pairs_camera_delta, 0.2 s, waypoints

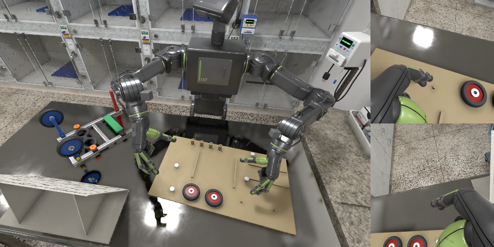R -70 101 594, 69 59 41, -48 81 -34, 96, tips 15 -12 123, 23 102 126, 7 106 125, -10 40 66, -22 39 59. L 234 194 702, -70 44 57, -22 -88 41, 96, tips 15 13 123, 24 -106 124, 6 -107 125, -10 -40 66, -21 -39 60. Base. Camera 725, 1 -73 -69

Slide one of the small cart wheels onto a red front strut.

R: position x=-4 y=-2 z=+0 thumb thumb_x=+0 thumb_y=+1 thumb_z=+0 index index_x=+0 index_y=+3 index_z=-1 middle middle_x=+0 middle_y=-1 middle_z=+0 ring ring_x=+0 ring_y=+0 ring_z=-1 little little_x=+0 little_y=+0 little_z=+0 | L: position x=-10 y=+1 z=-5 rotation rx=-0.7 ry=+2.4 rz=-2.5 thumb thumb_x=+0 thumb_y=-1 thumb_z=+0 index index_x=+0 index_y=+0 index_z=+0 middle middle_x=+0 middle_y=+1 middle_z=+0 ring ring_x=+0 ring_y=+0 ring_z=+0 little little_x=+0 little_y=+0 little_z=+0 | base forward=+0 left=+0 turn_left=+0.0
